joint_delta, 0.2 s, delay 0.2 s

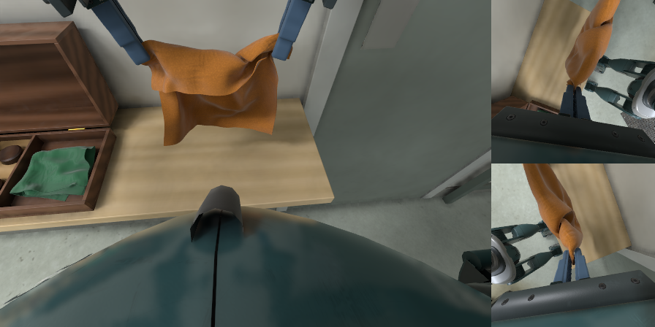R joints 97 34 -64 106 106 -103 -1, 401 -82 1147, 5 24 -97, 98 -19 0, 8. L joints 110 42 -79 107 114 -93 -8, 401 107 1150, 5 -25 -97, -98 -20 0, 3. Torso joints 389. Base. Head -5 55. Camera 101 -6 1306, 57 -5 -82, -9 -100 0

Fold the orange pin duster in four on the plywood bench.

R499500500500500501500496 L499499499499499500500501 B500500500
